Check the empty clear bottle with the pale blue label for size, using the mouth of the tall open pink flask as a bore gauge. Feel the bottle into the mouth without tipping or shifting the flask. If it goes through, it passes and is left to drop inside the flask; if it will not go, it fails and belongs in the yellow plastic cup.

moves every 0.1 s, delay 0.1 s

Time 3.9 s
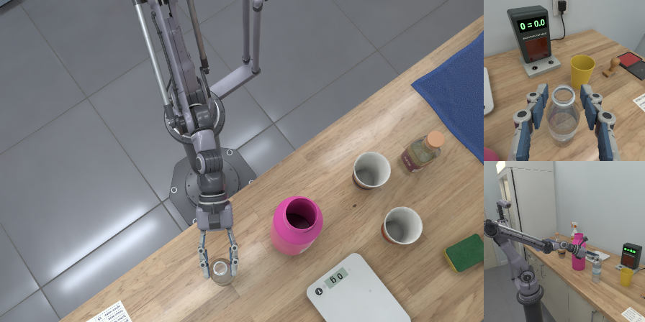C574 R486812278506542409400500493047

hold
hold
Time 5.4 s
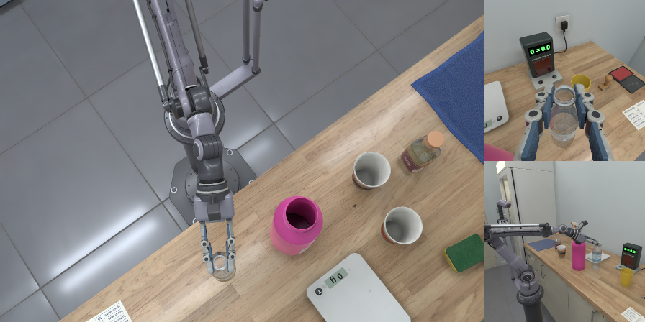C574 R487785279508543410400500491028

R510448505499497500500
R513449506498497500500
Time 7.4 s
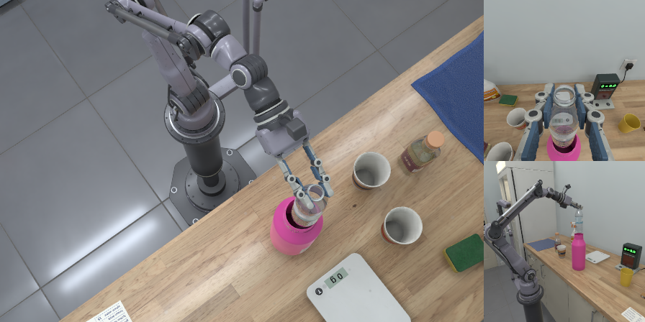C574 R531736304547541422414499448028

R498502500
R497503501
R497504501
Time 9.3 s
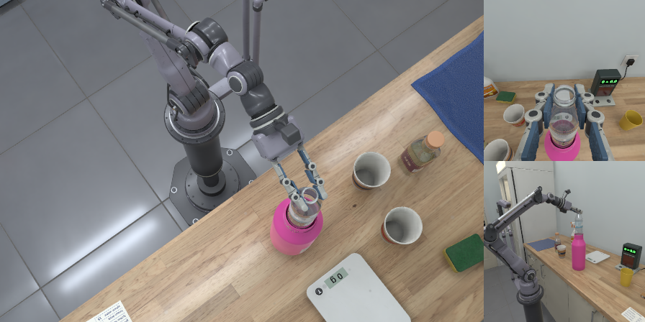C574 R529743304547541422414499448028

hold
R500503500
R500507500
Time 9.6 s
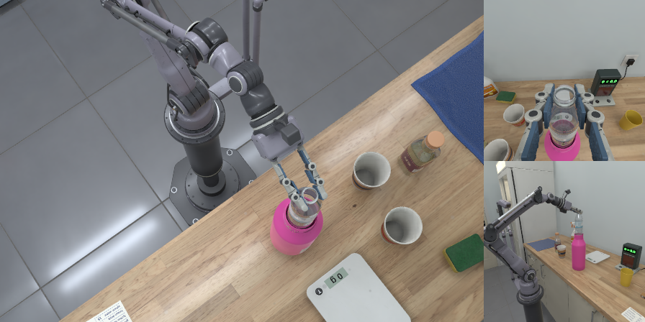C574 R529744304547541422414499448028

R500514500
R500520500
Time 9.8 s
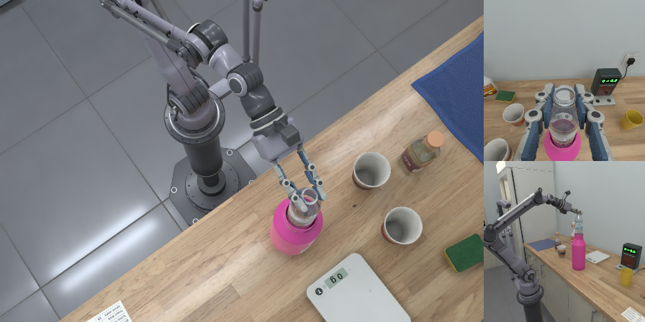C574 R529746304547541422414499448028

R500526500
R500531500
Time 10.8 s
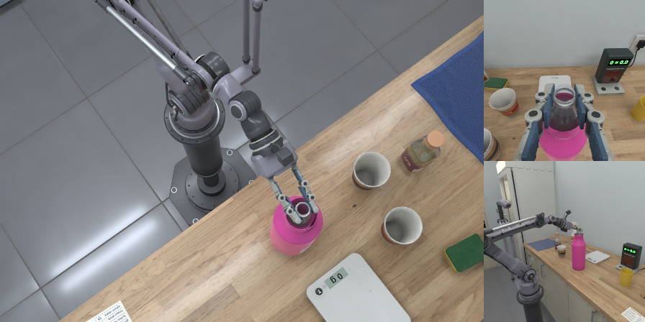C574 R529776304547541422414499448028

hold
R500501500
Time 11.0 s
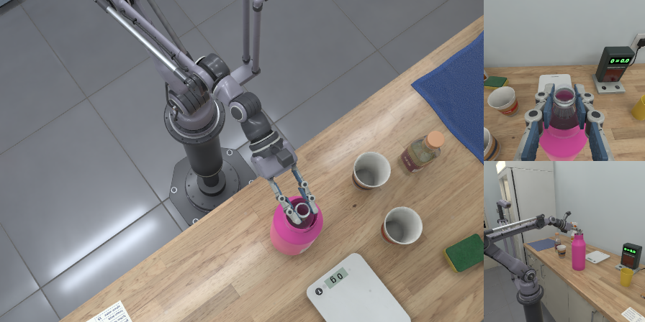C574 R529777304547541422414499448028

hold
hold
R500500500500500500522
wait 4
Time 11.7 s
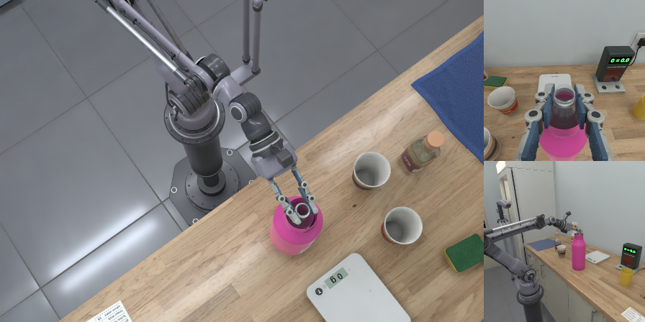C574 R529777304547541422414499448028

hold
hold
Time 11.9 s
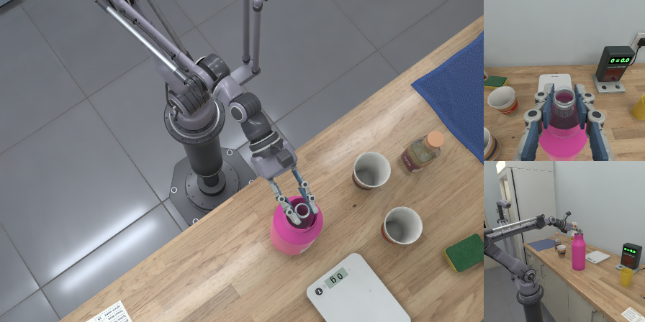C574 R529777304547541422414499448035

hold
R500499501500500500520
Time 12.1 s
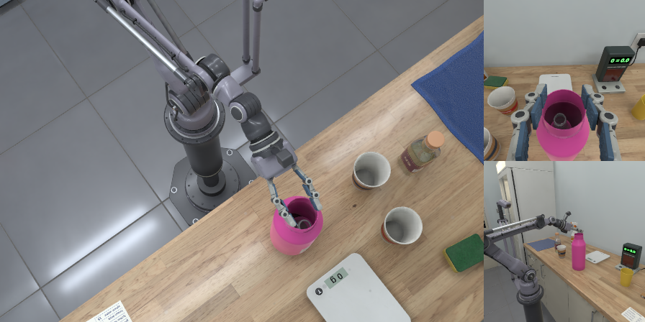C574 R529777304547541422414499448050

R498498503
R496496507
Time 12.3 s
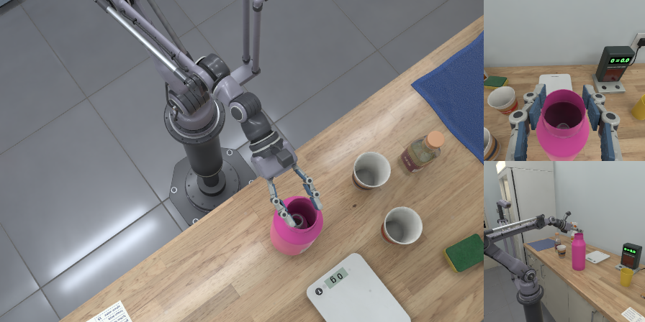C574 R529777304547541422414499448061

R492491513
R489485519
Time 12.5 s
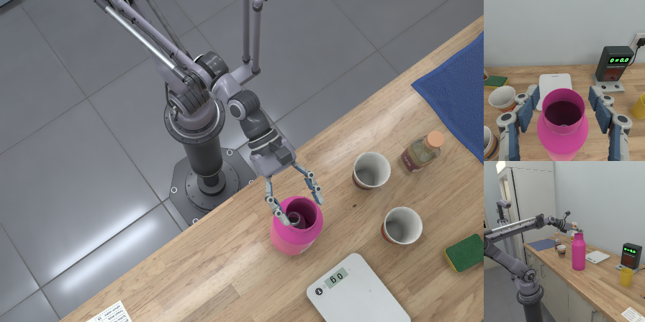C574 R528776305547541422414499448070

R487480522
R486476523
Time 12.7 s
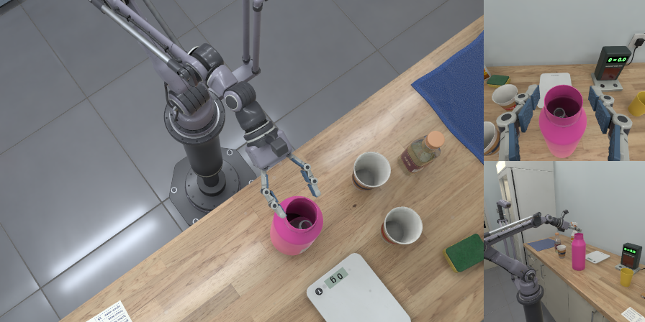C574 R526773309547541422414499448070

R488478519
R491482514
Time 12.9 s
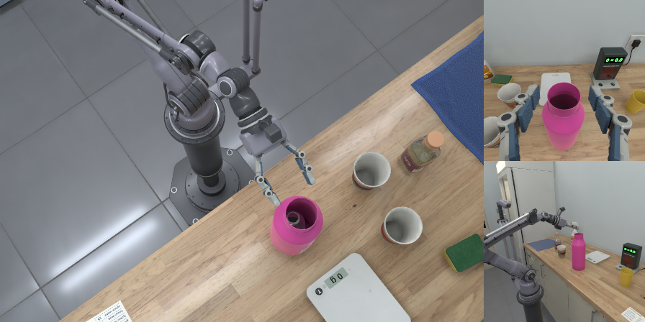C574 R523768315547541422414499448070

R495487509
R497492505
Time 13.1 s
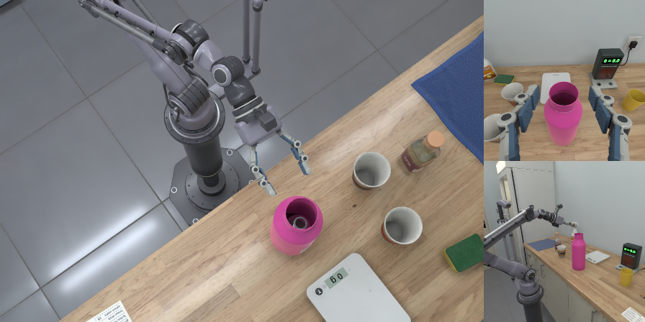C574 R521765317547541422414499448070

R498496502
hold
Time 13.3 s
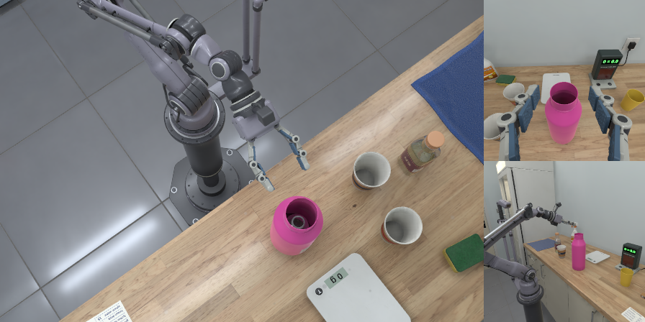C574 R520762319547541422414499448070

R500500500
hold
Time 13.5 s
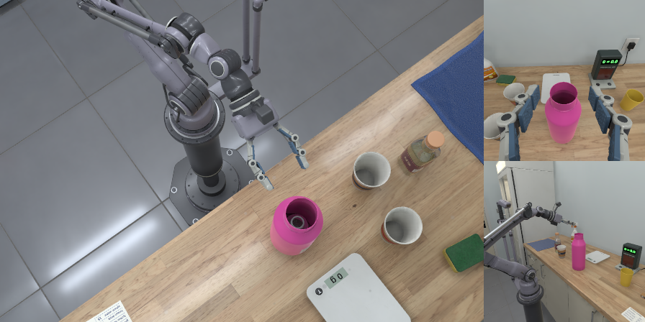C574 R519761319547541422414499448070

hold
hold
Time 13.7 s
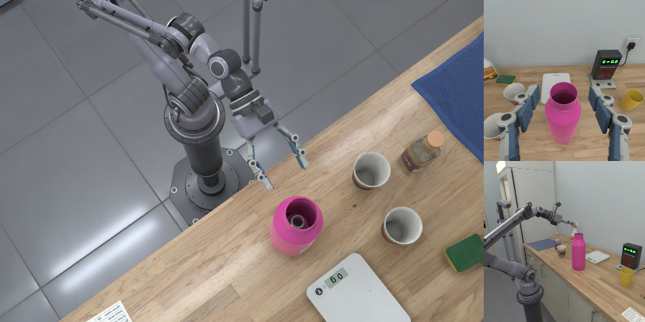C574 R519761319547541422414499448070

hold
hold
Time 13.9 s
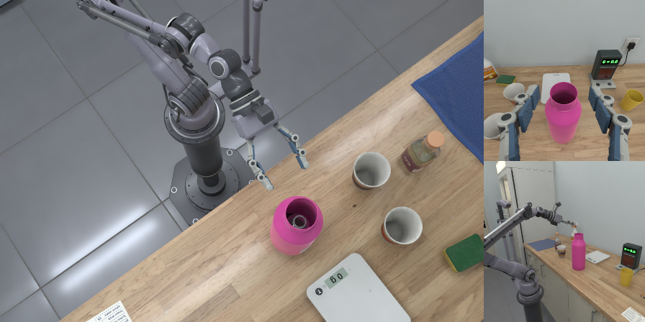C574 R519761319547541422414499448070

hold
hold
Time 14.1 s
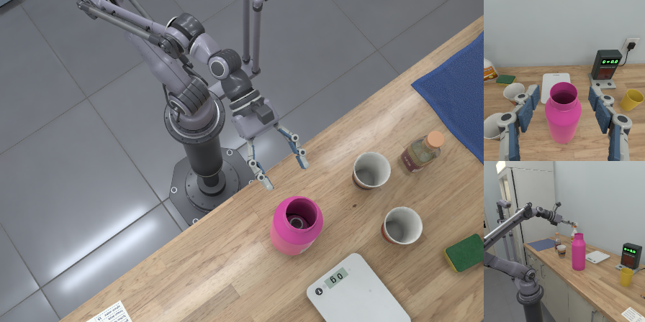C574 R519761319547541422414499448070

hold
hold
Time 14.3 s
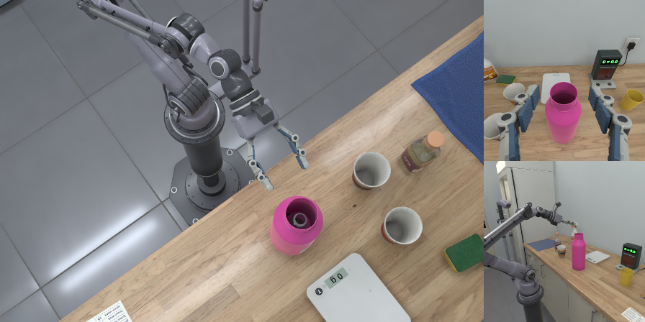C574 R519761319547541422414499448070

hold
hold
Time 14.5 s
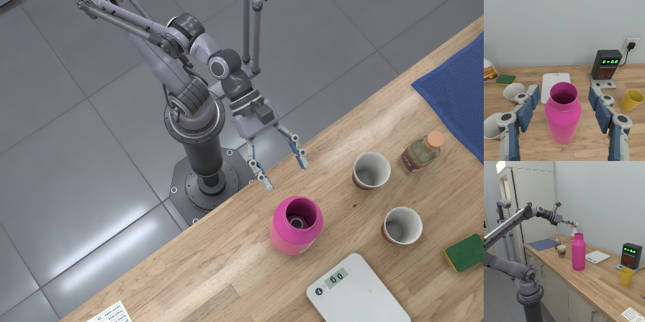C574 R519761319547541422414499448070

hold
hold
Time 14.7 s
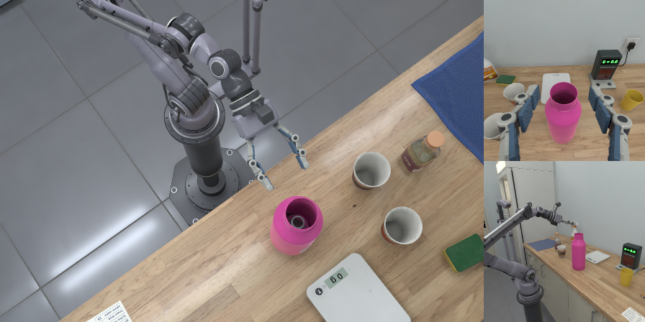C574 R519761319547541422414499448070

hold
hold
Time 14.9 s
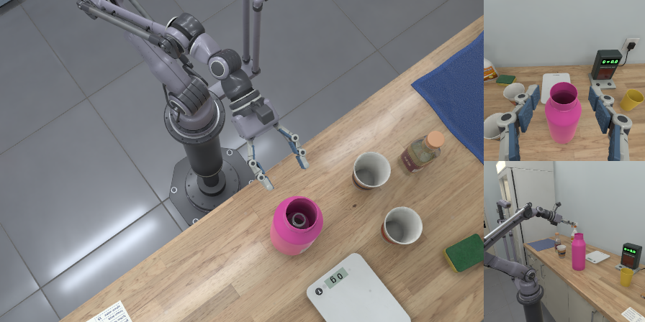C574 R519761319547541422414499448070

hold
hold
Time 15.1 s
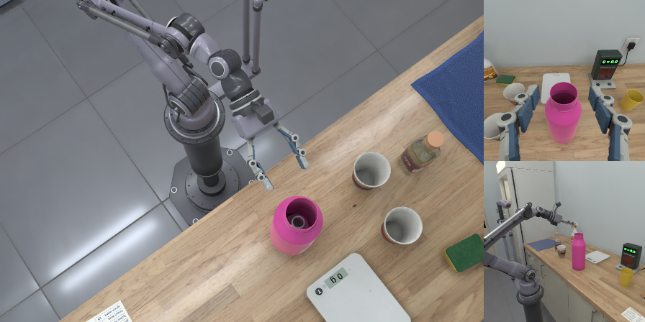C574 R519761319547541422414499448070

done
